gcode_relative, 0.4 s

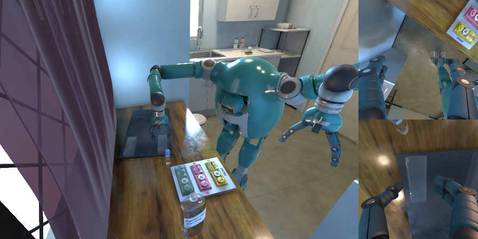R 483 -220 90, 0 0 -100, 79 -62 0, 65, tips 0 -41 146, 12 40 147, -12 40 146. L 341 398 303, 0 0 -100, 0 -100 0, 126, tips 0 75 145, 12 -74 147, -12 -74 147. Base. Camera 935 433 689, -57 -63 -53, -73 68 -2

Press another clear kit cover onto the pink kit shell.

T1 G91 G1 X0.1 Y-0.5 Z-3.2 A0.0 B0.0 C0.0 S65.0
